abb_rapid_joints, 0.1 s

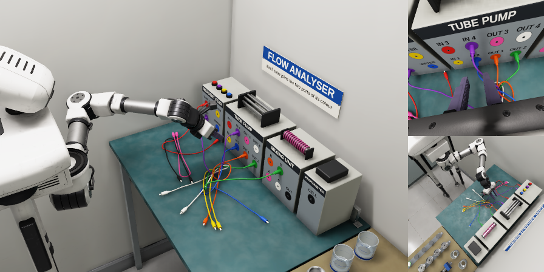R joints -72 100 78 121 113 70 -60, 794 88 151, 70 6 -71, 8 -100 0, 26. Torso joints 573. Base. Camera 150 -954 1028, 40 71 -58, 87 -49 0
MoveAbsJ [-72.3,99.7,78.4,120.5,113.3,69.8,-59.6], vmax, fine, tool0;
g_MoveTo 25.8;
Set_torso [572.6];
Set_base [0.0,0.0,0.0];

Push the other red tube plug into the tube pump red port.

MoveAbsJ [-76.8,96.8,80.2,116.8,113.7,65.8,-52.3], vmax, fine, tool0;
Set_base [0.2,0.0,0.0];
